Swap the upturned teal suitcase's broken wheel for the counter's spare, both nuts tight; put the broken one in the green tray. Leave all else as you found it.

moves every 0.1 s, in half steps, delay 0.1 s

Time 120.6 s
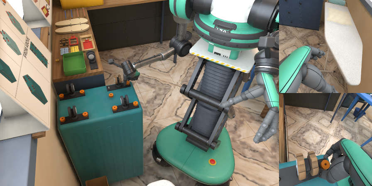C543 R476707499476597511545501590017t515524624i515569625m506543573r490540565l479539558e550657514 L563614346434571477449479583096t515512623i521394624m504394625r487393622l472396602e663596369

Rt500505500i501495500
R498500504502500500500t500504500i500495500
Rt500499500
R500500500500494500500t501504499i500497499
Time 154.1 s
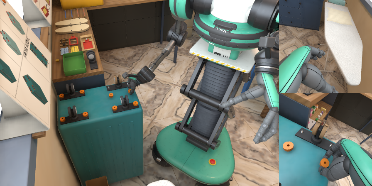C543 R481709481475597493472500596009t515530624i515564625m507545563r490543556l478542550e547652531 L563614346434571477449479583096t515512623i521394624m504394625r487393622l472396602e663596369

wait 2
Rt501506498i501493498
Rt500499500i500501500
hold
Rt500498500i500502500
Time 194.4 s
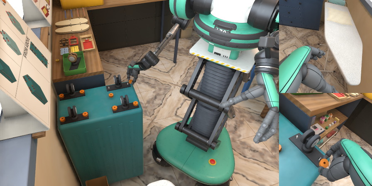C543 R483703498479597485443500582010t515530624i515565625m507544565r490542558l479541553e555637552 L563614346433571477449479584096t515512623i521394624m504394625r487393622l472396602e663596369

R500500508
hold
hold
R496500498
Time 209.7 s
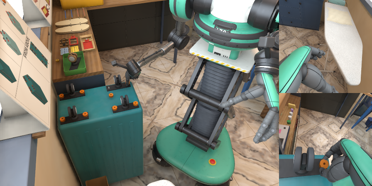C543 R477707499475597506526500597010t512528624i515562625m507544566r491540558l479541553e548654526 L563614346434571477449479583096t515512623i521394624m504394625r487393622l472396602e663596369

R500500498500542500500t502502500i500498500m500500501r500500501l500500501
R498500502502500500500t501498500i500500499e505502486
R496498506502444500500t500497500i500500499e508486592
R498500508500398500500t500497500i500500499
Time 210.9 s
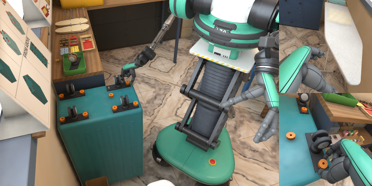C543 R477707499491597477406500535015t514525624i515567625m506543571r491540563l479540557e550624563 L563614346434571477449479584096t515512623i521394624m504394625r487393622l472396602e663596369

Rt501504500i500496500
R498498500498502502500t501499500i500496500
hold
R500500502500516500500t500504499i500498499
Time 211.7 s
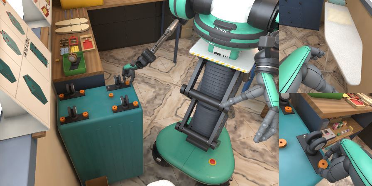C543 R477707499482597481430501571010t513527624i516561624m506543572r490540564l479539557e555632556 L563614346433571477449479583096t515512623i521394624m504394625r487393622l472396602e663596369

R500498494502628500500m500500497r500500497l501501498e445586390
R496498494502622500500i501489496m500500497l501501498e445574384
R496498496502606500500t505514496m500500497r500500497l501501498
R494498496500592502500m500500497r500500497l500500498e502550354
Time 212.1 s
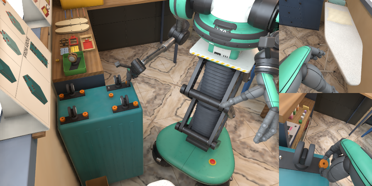C543 R477707499474597501507501600009t512528624i516562625m506544569r490540561l479540555e550651533 L563614346434571477449479583096t515512623i521394624m504394625r487393622l472396602e663596369

R494498498500578500500t505510498i501492498r500500498e523538329
R498500498502550500500t502503500i500497500m500500501r500500501l500500501e519518373
R498500500502512500500t500499500i501500500m500500502
R496498506502454502500t500498500i501500499e507490578
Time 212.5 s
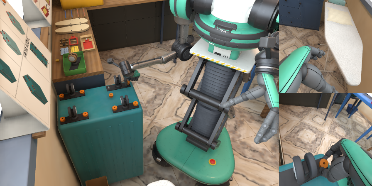C543 R477706499478597513549500587010t512529624i515564625m506543567r491540559l479540554e552658505 L563614345433571477449479583096t515512623i521394624m504394625r487393622l472396602e663596369

R498500508500404500500t500497500i501500499e522472645
R502500508500378498500t500497500i500501500e539450661
R502500504500372498500t500497500i500503500e536430653
R500500504500372500500t499498500
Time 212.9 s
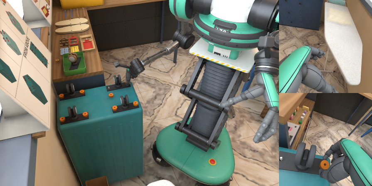C543 R476707499475597497488500599015t512524624i516565625m506544568r491540560l479540555e555653526 L563614346433571477449479584096t515512623i521394624m504394625r487393622l472396602e663596369

R498500504500370500500e491384659
R496498504498370500500t501500500i499501500m500500502r500500502l500500501e460364648
R498498502498378500500t503501501m500500506r500500506l500499505
R500496500498422500500i499498501e451408570
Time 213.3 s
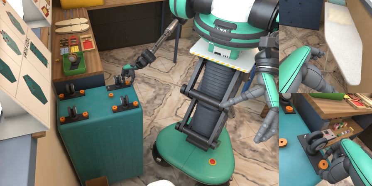C543 R476707500487597479415500553017t512523624i516567625m506543569r491540561l479540555e554632556 L563614346433571477449479584096t515512623i521394624m504394625r487393622l472396602e663596369

R500496498498468500500t502500500
Ri500497501
Ri500494500
Ri500494500
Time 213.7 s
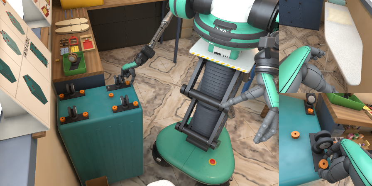C543 R477706499492597476405500531016t515524624i515565626m506543574r491540566l479539560e548620565 L563614345434571477449479583096t515512623i521394624m504394625r487393622l472396602e663596369

Ri500493499
Rt501503500i501496499
Rt501508499i501492497m500500498r499500498l500500498
Rt501513497i502487495m500500497r500500497
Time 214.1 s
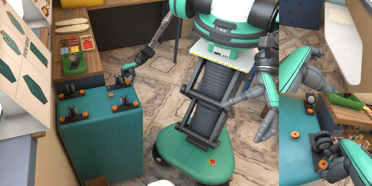C543 R476706499492597475405500532013t515525624i516561626m506544574r491540566l479539560e548620565 L563614346434571477449479584096t515512623i521394624m504394625r487393622l472396602e663596369

Rt501513497i502486495l501500497
R502500500500526500500t501513497i503485495m500500497r500500497
R504500500500574500500m500500497r500500497l501501497e551584438
R504498498500612500500m500500497
R506500496500626500500i501486495m500500497r500500497l500500498e519622379
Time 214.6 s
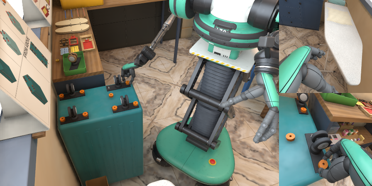C543 R476707499487597477414500551010t515526624i517560625m506544570r490540562l479540556e553627560 L563614346434571477449480584096t515512623i521394624m504394625r487393622l472396602e663596369

R504500494500628500500m500500497r500500497l500500498e469602385
R502500494502628500500e439582390
R500498494502618500500t503513497m500500497r500501497l500501498e447568384
R498498494502600500500e475554377
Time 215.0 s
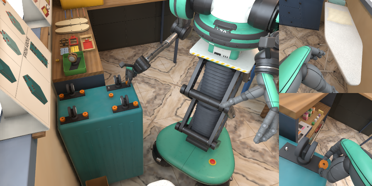C543 R477707499474596495484501599010t513527624i516560625m506544567r491540559l479540553e551648537 L563614346434571477449479584096t515512623i521394624m504394625r487393622l472396602e663596369

R494498494500588500500e511548341
R498498494500570500500t503508498i501491497e523532337
R500500496500540500500t502501500i500498500m500500501r500500501
R498500500502494500500t501498500i500499500l500500501e504500498
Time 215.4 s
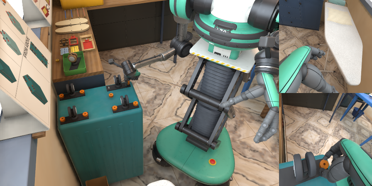C543 R477706499477597511545501590010t512528624i515561626m507544564r491541557l479541552e551658509 L563614346434571477449479583096t515512623i521394624m504394625r487393622l472396602e663596369

R496498504502438500500t500497500i500500499e510484598
R498500506500394500500t500496500i500500499
R502500506500376500500t500496500i500500499
R500500506500372500500i500506500m500500502r500500502l500500501
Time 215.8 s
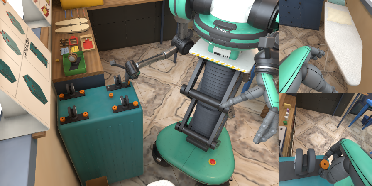C543 R476706499475597504513500599014t513525624i515564625m507544565r491541558l478541553e554655521 L563614346433571477449479584096t515512623i521394624m504394625r487393622l472396602e663596369

R498498504500372500500t501499500m500501504r500498503l500500503e509400660
R496498504500372500500t502501501m500500504r500499506l501498505
R496498504498372500500m500501504e450362640
R496498502498390500500t501504501i500495500m500499506r499501505l500499504
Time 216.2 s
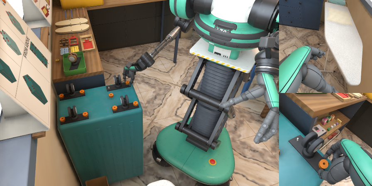C543 R477707499481597483432499573019t514523624i515570625m507544569r491539561l479540556e556637551 L563614345433571477449479584096t515512623i521394624m504394625r487393622l472396602e663596369

R498496500498436500500t500506500l500500502
Rt500506500i500494500
Rt500506500i500494500
Rt500501500i500498500
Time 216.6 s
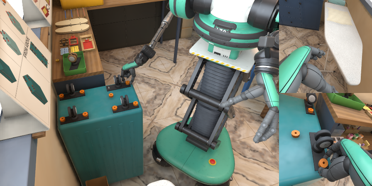C543 R477707499492597476405500531011t515528625i515566626m507543574r490540566l479539559e548621565 L563614346434571477449479584096t515512623i521394624m504394625r487393622l472396602e663596369

Rt501506498i501494498m500500499r500500499
R498500502500520500500t502511496i502489496m500500497r500500497l500500498
R498500500500566500500t502515495i503485495l501500497e542574448
R502498498500606502500i502487496m500500497r500500497
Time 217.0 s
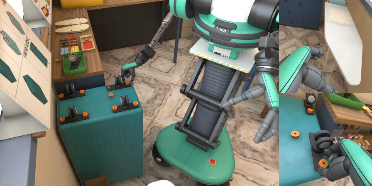C543 R477707499491597476406500535010t515528625i515563625m507544574r490540565l479539559e549622564 L563614346434571477449479584096t515512623i521394624m504394625r487393622l472396602e663596369

R504498496500624502500t502517496i501489497m500500497r500500497l501501497e527624381
R502500494500628500500m500500497e475604385
R500498494500628500500m500500497r500500497l500500498e441584390
R498498496502622500500t504515496i502488496m500500497r500501497l500500498e445570384
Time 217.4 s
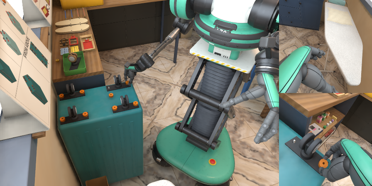C543 R477707499476596489459501591009t513529624i515562625m507544570r490540561l479540555e555644544 L563614345433571477449479583096t515512623i521394624m504394625r487393622l472396602e663596369

R496498498502604500500e471558379
R494496498500590500500m500500497r500501497l500501498e506548350
R496498498500576500500t504511497i501491497m500500498r500500499l500500499e523534333
R500500500502546500500t502503499i500497499m500500501r500500501l500500501e515516383
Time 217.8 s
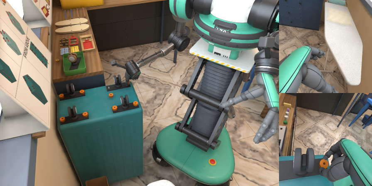C543 R477707499475597507531501595009t511529624i515563625m507544567r490541558l479540553e550656519 L563614346434571477449479583096t515512623i521394624m504394625r487393622l472396602e663596369

R500500502502506500500t501499500i500499500e505504474
R496498506502448500500t500498500i500501500r500500501e508488586
R498498508500402500500t500498500i500501500
R502500508500378500500t500497500i500501499
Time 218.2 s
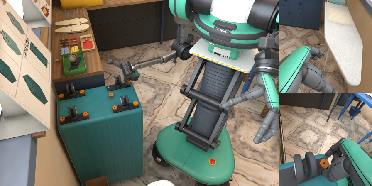C543 R476706499476597510537500593011t512528624i515565626m507544567r490541559l478540554e552657511 L563614345434571477449479583096t515512623i521394624m504394625r487393622l472396602e663596369

R502500506500372500500t501495500i500504500m500500502r500500501l500499501
R500500504500370500500t501497500r500499504l501499503e511404664
R498498502500370500500t502498500i500503500m499501503l501498503
R498500502500372498500t502501500m499501503r500500504e454366646
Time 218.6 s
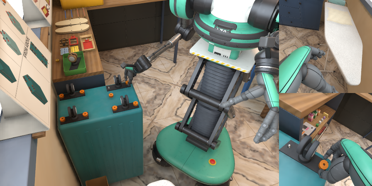C543 R476707499477597489454499589018t513523624i515568625m507544569r490540561l478539555e558644542 L563614346433571477449479584096t515512623i521394624m504394625r487393622l472396602e663596369

R498498502498382498500t501505500i500496500m499500505r500500504l500500503
R498498500498426500500t501506500m500499504
R500496500498470500500t500505500
Rt500505500i500495500
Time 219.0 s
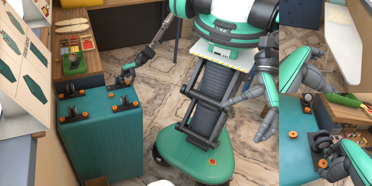C543 R477707499492597476406500533014t515526624i515567625m506544574r490540566l479539559e549621564 L563614346433571477449479584096t515512623i521394624m504394625r487393622l472396602e663596369

Rt500499500i500495500
R498500500i500497500
Rt501506498i501495498m500500499r500501499
Rt501513497i502490496m500500497r500500497l500501498
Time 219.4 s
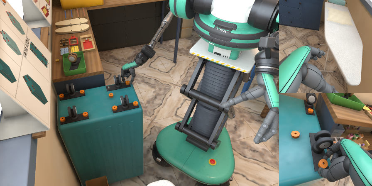C543 R477706499492597476405500531012t515526625i515564626m506543574r490540566l479539559e548621565 L563614345433571477449479583096t515512623i521394624m504394625r487393622l472396602e663596369

R500500500500532500500t501516496i502487495l501500497e523534479
R502500500500580502500m500500497r500500497l501501497e551588434
R502498498500614502500m500500497r500500497l501501498e557624390
R504500496500626500500t502515496m500500497r500500497l501500498e515620379
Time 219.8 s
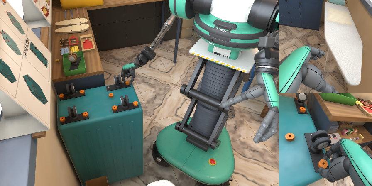C543 R477707499487597478415500553010t514527624i516561624m506543571r490540563l479539557e553628560 L563614346434571477449479583096t515512623i521394624m504394625r487393622l472396602e663596369

R502500494500628500500m500500497r500500497l500500498e467600383
R500500494502628500500e439582388
R498498496502618500500t504515496m500500497r500500497l500500498
R496496496502600500500e479554375
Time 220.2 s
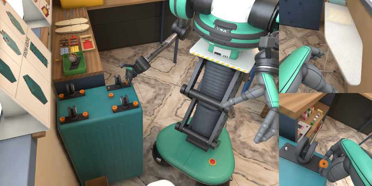C543 R477707499474596496486501599009t513528624i516562625m506544568r491540560l479540554e551649537 L563614346433571477449479583096t515512623i521394624m504394625r487393622l472396602e663596369

R494496498500586500500m500500497r500501498l500501498e511546341
R496498498500568500500t503508498i501493498m500500499l500500499e522528345
R502500498t501500500i500499500m500500501r500500501l500500501
R498498502502490500500t500498500i500500499m500500502e502498512
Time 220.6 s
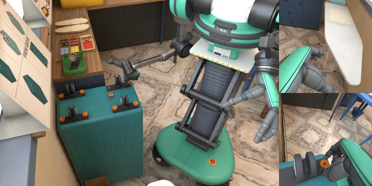C543 R477707499477597511545501589009t512529624i515563625m507544565r491541558l479540552e551658508 L563614346434571477449479583096t515512623i521394624m504394625r487393622l472396602e663596369

R498500506502432500500t500497500i500500499e512484608
R500500508502392500500t500497500i500500499
R504500506500374500500t500497500i500501500
R500498504500372500500t499498500i500502500
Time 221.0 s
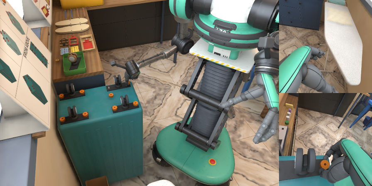C543 R476707499474597503511500599013t513526624i515564624m507544567r491540559l479540554e554655522 L563614346434571477449479584096t515512623i521394624m504394625r487393622l472396602e663596369

R498498504500372500500t499499500e507398658
R496498504500372500500
R496498504498370498500t501500500i500501501m500500502r500500502l500500502e448360638
R498498500498392498500t503501500i500499501m500500508r499500507l500499506
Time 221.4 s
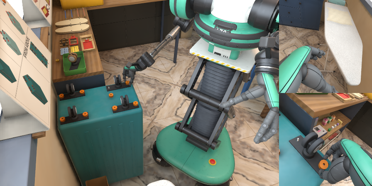C543 R476707499481597483430499572016t512523624i515566624m507544567r491540559l479540554e556636552 L563614346433571477449479584096t515512623i521394624m504394625r487393622l472396602e663596369

R498496498498440500500e456428552
Rt502500500i500496500
R498498500i500496500
Ri500496500
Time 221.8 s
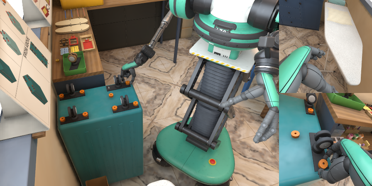C543 R477707499492597476405500531015t515524624i515565625m507543574r490540566l478539559e547620565 L563614346434571477449479583096t515512623i521394624m504394625r487393622l472396602e663596369

R500500502500502500500i499500500
R500500502500524500500t501505500i501496499m500500499
R502500500500570500500t501509498i501492497m500500497r500500497l501500498e550580442
R504500496500608502500t501515497i502486496
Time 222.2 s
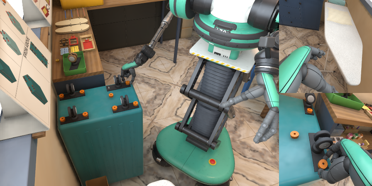C543 R477707500491597476407500536014t515524624i515563625m507544575r490540566l478539560e549622564 L563614346434571477449479584096t515512623i521394624m504394625r487393622l472396602e663596369

R504498492500626502500m500500497l501501497e523624379
R502498492500628500500t503514497i502489497m500500497r500500497l501500497e471604385
R500500494500628500500i502488496m500500497e439584390
R498498494500620500500m500500497r500500497l500500498e447570384
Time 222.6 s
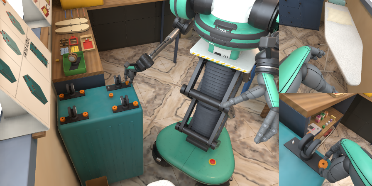C543 R477707499476597489461500592010t513527624i515561625m507544571r490540563l479540556e554644543 L563614345433571477449479583096t515512623i521394624m504394625r487393622l472396602e663596369

R496498494502604500500t505513497m500500497r500501497l500500498e471556377
R492496496500588500500e507548344
R494498496500572500500t504508498i501492497r500500499e523532333
R498500496502542500500t502502500i501498500m500500501r500499501l500500501
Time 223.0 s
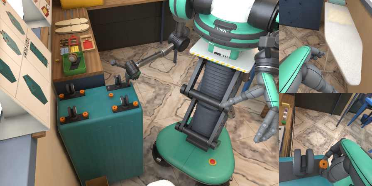C543 R477706499475597508532501595010t511528624i515561625m507544567r490540559l479539554e550656518 L563614346433571477449479583096t515512623i521394624m504394625r487393622l472396602e663596369

R498500500502502500500t501499500i500499500e503502486
R496498504502444502500t500497500i500500499e510488592
R498500508500398500500t500496500i500500499m500500501
R502500506500376500500t500496500i500501499
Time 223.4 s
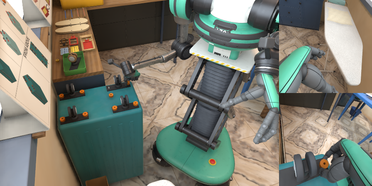C543 R476706499476597509536500593012t512527624i515564626m507544568r490540560l478539555e552657512 L563614345434571477449479583096t515512623i521394624m504394625r487393622l472396602e663596369

R500500504500372500500t500496500i500502500
R498498504500372500500e511402660
R496498504500372500500t501500500i500504500m500500502r500500502l501500502
R496498504498372500500t502502501l501500503e454364642
